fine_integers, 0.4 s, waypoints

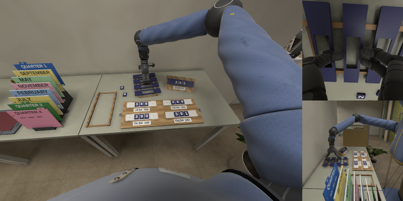R 871 60 19, 0 1 -100, -98 -18 0, 41, tips 0 -33 159, 15 30 160, -15 31 160. Base. Head 1 50. Camera 135 -2 606, 64 1 -77, 1 -100 0
87112,6048,1880,-24112,20107,85,4073,0,-3267,15890,1517,3045,16000,-1517,3066,16000,0,0,0,107,8661

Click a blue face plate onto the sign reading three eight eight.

86995,6070,2680,-23967,20244,42,2573,0,-2594,15608,1517,2603,15809,-1517,2627,15824,2,4,4,100,8659
